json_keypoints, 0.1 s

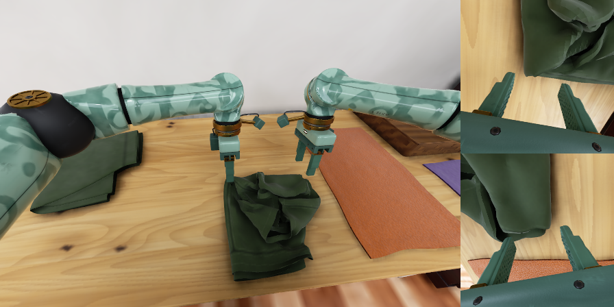R 505 -259 863, -23 1 -97, 97 0 -23, 60. L 506 -34 861, -23 0 -97, -97 0 23, 58. Base. Head -6 46. Camera 209 -8 1236, 69 -7 -72, -10 -100 0
{"right": {"points": [531.8, -260.4, 980.0, 465.8, -259.5, 872.2, 543.3, -259.3, 854.1]}, "left": {"points": [533.8, -33.8, 978.1, 468.2, -33.6, 870.2, 544.3, -33.9, 852.3]}, "base": [0.0, 0.0, 0.000], "head": [-0.099, 0.799]}

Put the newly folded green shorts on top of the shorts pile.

{"right": {"points": [547.2, -255.9, 947.6, 469.4, -254.7, 848.0, 544.3, -254.4, 821.3]}, "left": {"points": [548.0, -38.7, 946.0, 470.9, -38.3, 846.1, 544.6, -38.5, 819.8]}, "base": [0.1, 0.0, 0.000]}
